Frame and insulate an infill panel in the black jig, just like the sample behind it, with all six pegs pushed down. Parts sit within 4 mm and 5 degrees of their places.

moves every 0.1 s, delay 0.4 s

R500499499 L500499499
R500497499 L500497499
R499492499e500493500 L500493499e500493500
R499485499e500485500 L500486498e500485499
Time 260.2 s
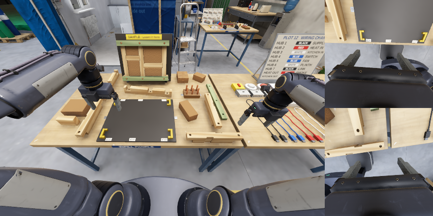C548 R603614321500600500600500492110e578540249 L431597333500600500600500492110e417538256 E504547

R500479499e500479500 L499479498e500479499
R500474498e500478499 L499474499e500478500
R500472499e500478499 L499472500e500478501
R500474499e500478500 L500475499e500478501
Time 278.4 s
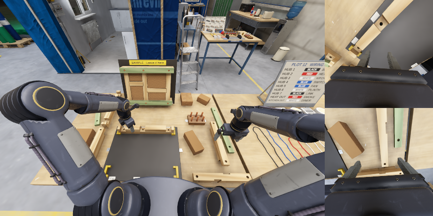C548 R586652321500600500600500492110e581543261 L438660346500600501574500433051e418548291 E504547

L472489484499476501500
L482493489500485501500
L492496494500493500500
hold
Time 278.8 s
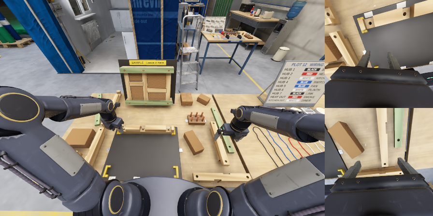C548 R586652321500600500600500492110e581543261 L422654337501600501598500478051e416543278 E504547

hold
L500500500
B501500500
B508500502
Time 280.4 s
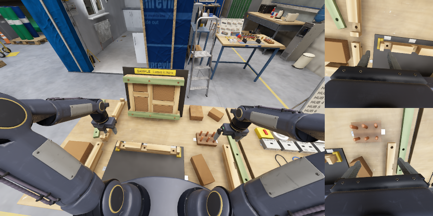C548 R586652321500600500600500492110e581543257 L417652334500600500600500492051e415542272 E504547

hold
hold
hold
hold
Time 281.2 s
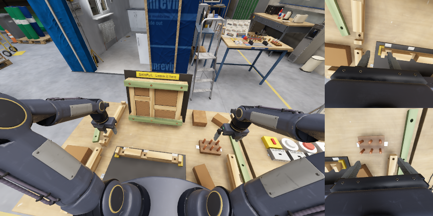C548 R586652321500600500600500492110e581543261 L417652335500600500600500492051e415542275 E504547

hold
E512511
E538534
E567561
E585578
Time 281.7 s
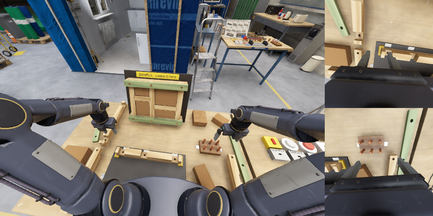C548 R586652321500600500600500492110e581543261 L417652335500600500600500492051e415542275 E504547

E581575
E557553
hold
hold
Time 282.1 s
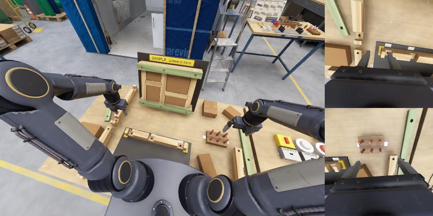C559 R605647301500600500596500471110e587538244 L442647351500600500596500470051e427538293 E516558

hold
hold
hold
hold
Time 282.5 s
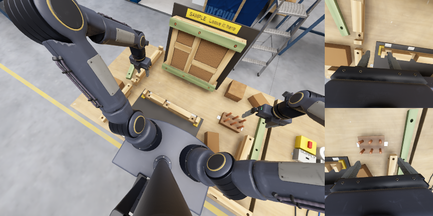C569 R617644282500600500589500454110e588535229 L466644361500600500588500453051e441534307 E527568

R505501503501498500476 L500502507500500500506
R511503509502495499500 L500505518
R523506519503490499500 L501510536500501500500
R533508527504486498500 L502514551500502500500
R541511534505482498500 L503517562500502500500
R546512537507480498500 L503519567501502500500
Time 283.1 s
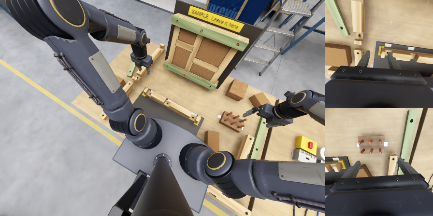C570 R619644282500600501589500455110e589535230 L468644364500600500588500452051e443535311 E528569

R548513540508479498500 L502521569501502500500
R548512540508479498500 L502523566501502500500
R547512539507479499500 L501526555501502500500
R547514539507479500500 L501528542
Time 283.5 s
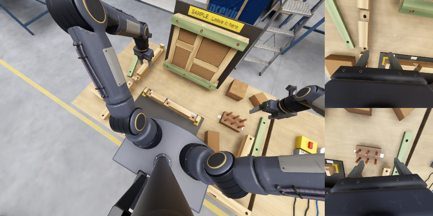C570 R633648294501600507597501475086e600544239 L469651386500600500587500450057e449547330 E528569

R545517538507480500500 L501524524501501500500
R539520533507483500500 L500517508
R527522522505488500500 L499509500
R515523512503493500500
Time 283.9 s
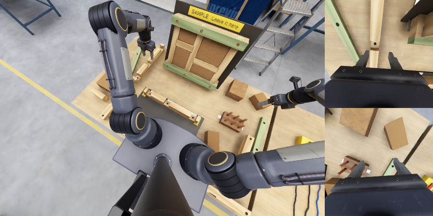C570 R653653311498599517600501506086e614561247 L470661412500600500585500448057e454566346 E528569

R505518505
R501514501
hold
R499502499
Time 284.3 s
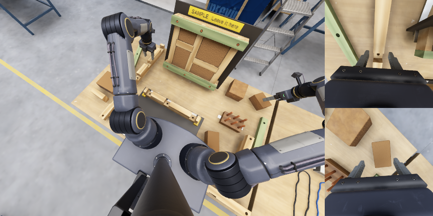C570 R667663323493597523596500528086e622579255 L470668416500600500585500447057e454570349 E528569

hold
hold
hold
R499504501
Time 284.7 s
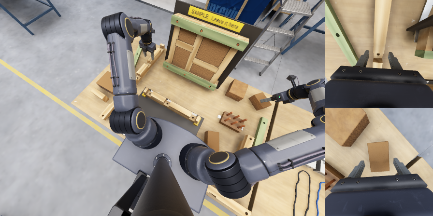C570 R669668324493597524596500529086e623582256 L470668416500600500585500447057e454570349 E528569

R499510502
R498516504
R498518504
R498516503
R499511502500500500472
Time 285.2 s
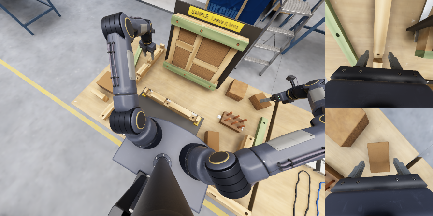C570 R668670324493597524596500529086e623583257 L470668416500600500585500447057e455570349 E528569

R499505501
hold
hold
hold
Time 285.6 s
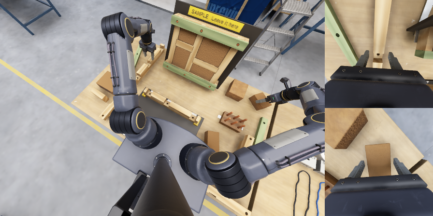C570 R668677326493597524596500529086e623588259 L470668416500600500585500447057e454570349 E528569

hold
R499498499500500500490
R499492499500500500490
R499483499
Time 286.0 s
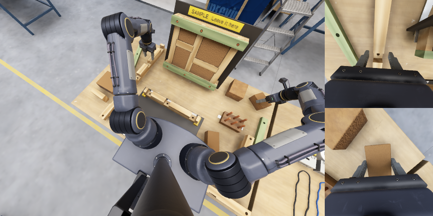C570 R668677326493597524596500529069e623588259 L470668416500600500585500447057e454570349 E528569

R499475499
R499470499
R499468499
R497467499
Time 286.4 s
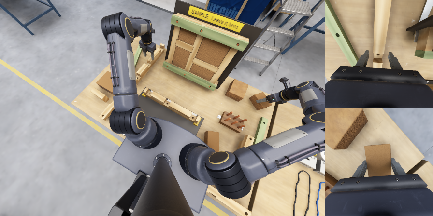C570 R668674326493597524596500529069e623586259 L470668416500600500585500447057e454570349 E528569

R487463499500503500500
R473462498500506500500
R454468497500511500500
R439481496500515500500
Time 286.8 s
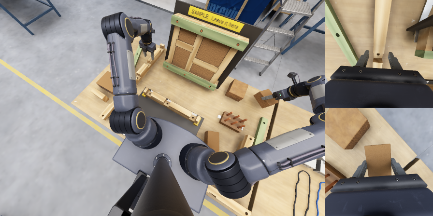C570 R668663326493597524596500528069e622581257 L470668416500600500585500447057e454570349 E528569

R430491496500517500500e472457487
R430497495500516501500e471465493
R430499496500516501500e469469499
R430499496500517501500
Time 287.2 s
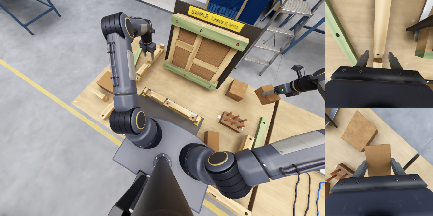C570 R650649326497597525599499514069e612560251 L470668416500600500585500447057e454570349 E528569

R430499495500517501500
R429500495499518501500
R429500495499518500500
R431501495500517500500
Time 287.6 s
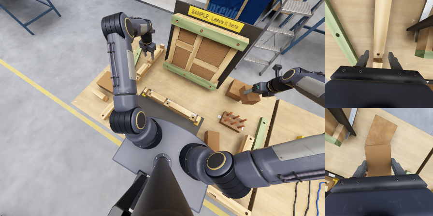C570 R621649325503597525599500489069e599546249 L470668416500600500585500447057e455570349 E528569

R433509495500516500500
R436519495500516501500
R451534497500513501500
R469543498500508501500
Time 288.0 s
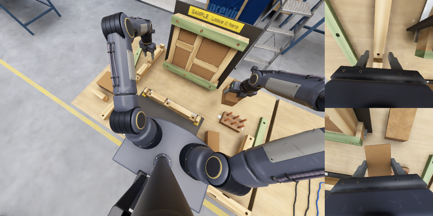C570 R592649323509597523594499465069e583537254 L470668416500600500585500447057e455570349 E528569

R485540498500504500500
R494530498
R499520498
R501516498
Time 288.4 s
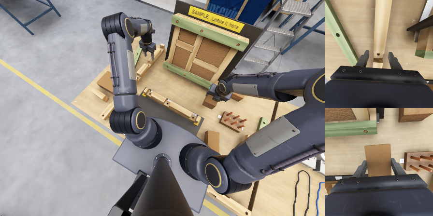C570 R571662323513597521586500449069e567538269 L470668416500600500585500447057e455570349 E528569

R501509499
hold
R500499499
hold
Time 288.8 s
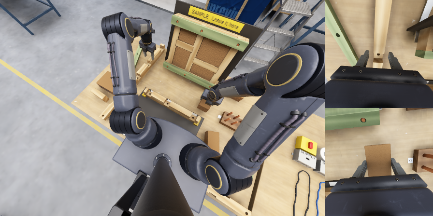C570 R570673322513597521585500448069e560544278 L470668416500600500585500447057e455570349 E528569

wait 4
R501499498
hold
hold
hold
R501504500
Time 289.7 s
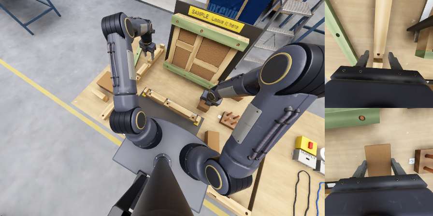C570 R570673322513597521585500448069e560544279 L470668416500600500585500447057e455570349 E528569

R501509500500500501500
R501509499
R500507499
hold
hold
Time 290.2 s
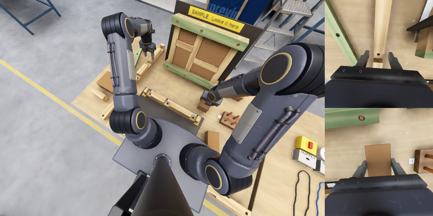C570 R570675322513597521585500448069e560546281 L470668416500600500585500447057e455570349 E528569

hold
R501500498500500500510
hold
hold
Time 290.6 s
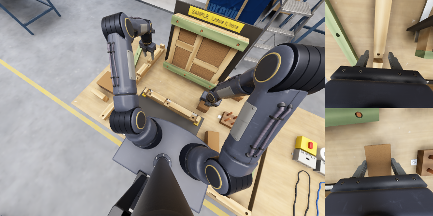C570 R570677323513597521585500448069e560547282 L470668416500600500585500447057e455570349 E528569

hold
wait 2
R500498499 L501499500
R500493499 L503498503504503500500
R500486499 L506497509508506500500
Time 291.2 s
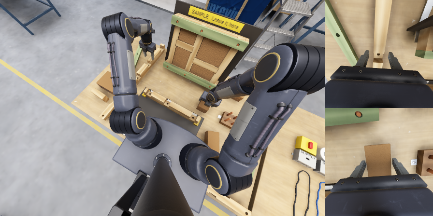C570 R570677322513597521585500448079e559547282 L470668416500600500585500447057e455570349 E528569

R501478498 L512494518515511500500
R503473497 L517492527522516499500
R513469489499500501500 L521490532526520497500
R524468478497499502500 L522489534528521495500
R537471468495499503500 L524489534528521493500
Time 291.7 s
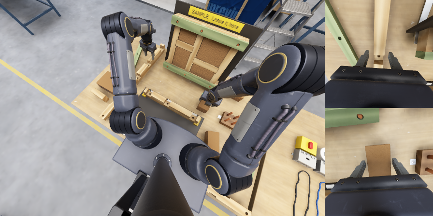C570 R570673322513597521585500448079e562544278 L472668419500600508582504442057e455569348 E528569

R544475461494498503500 L525488533527521491500
R548478458494498504500 L526489533527522488500
R547481459494498504500 L525487531526521486500
R545483461494498503500 L523487529523520485500
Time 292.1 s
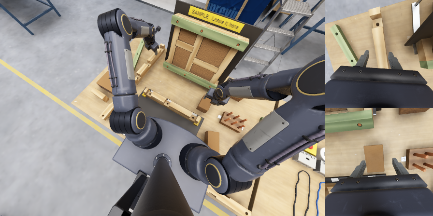C570 R577661317511598518586500448079e575537261 L481664432513590542564525427057e451567347 E528569

R541484464494498502500 L521486527521518485500e456580506
R539484465494499502500 L518486526519517484500e474586503
R540484465494499503500 L519485525519518482500e496590504
R533488471495499502500 L514488521516516484500e515574505
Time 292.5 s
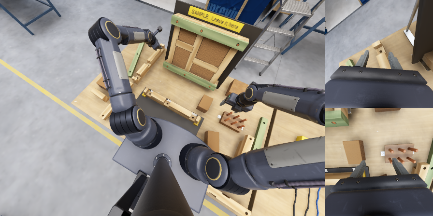C570 R597652300505599510587501450079e585534240 L493660446543566562546543422057e432586350 E528569

R523492481497499501500 L509493514511511487500
R512496489 L506496506506506492500
hold
hold
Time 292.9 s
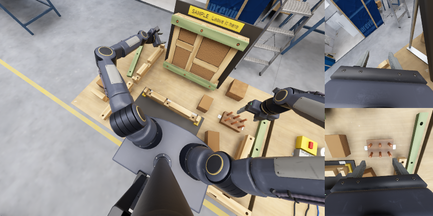C570 R613645285501600502588500452079e586534231 L502654457571537560537554424057e429618352 E528569

hold
hold
hold
hold
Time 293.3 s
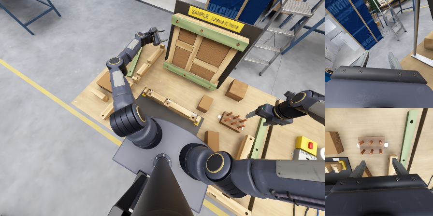C570 R617644281500600500588500453079e586534230 L503653460578526557536556425057e433624353 E528569

hold
L501499498
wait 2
L499499498
L496499495498497503500
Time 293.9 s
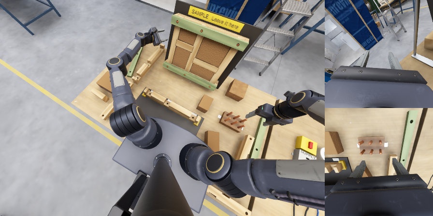C570 R617644282500600500588500453079e586534230 L504653459578525557536556425057e433624353 E528569

L492500490494493507500
L487501483489488512500
L482504476484484516500
L478505472482481518500e513405496
L476505473480481516500e534413494
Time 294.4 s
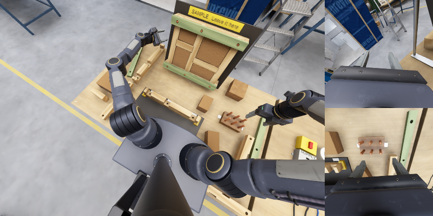C570 R617644281500600500588500453079e586534230 L502653458576529559537555425057e428620352 E528569

L475504471478480515500e548422491
R500499499 L473503469476479514500
L471502465473477514500
L472501462470476512500
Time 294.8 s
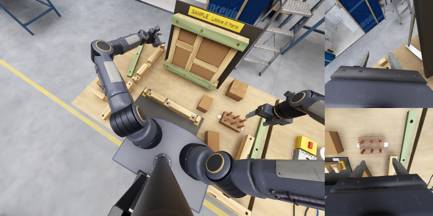C570 R617644282500600500588500453079e586534230 L495656449551557564543547423057e431584349 E528569

L474503460469476510500
L475506459468476507500
L479509461470479504500
L485515467474482502500
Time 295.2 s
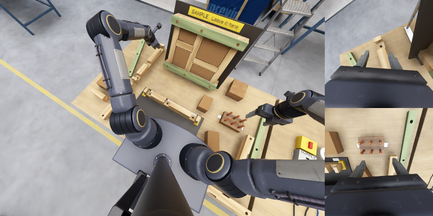C570 R617644282500600500588500453079e586534230 L484657438524582553557532424057e446566346 E528569

L491520476481488500500
L496520486489494500500
L499514495
L501508498
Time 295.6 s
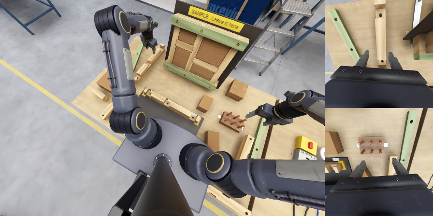C570 R617644282500600500588500453079e586534230 L473660422502598517578509439057e454564345 E528569

hold
hold
hold
hold
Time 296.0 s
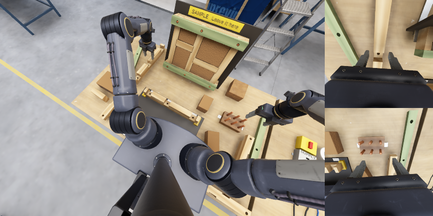C570 R617644282500600500588500453079e586534230 L470668416500600500585500447057e455571349 E528569

L500503499
L500509499
L500518500
L500524500
L500525499
L500521499501499500500
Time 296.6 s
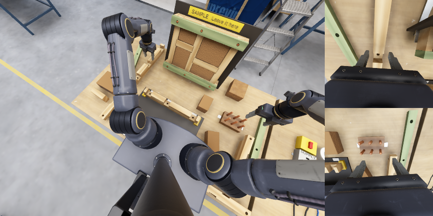C570 R617644282500600500588500453079e586534230 L470669416500600500585500447057e455572350 E528569

L500516499
L500511499
hold
hold
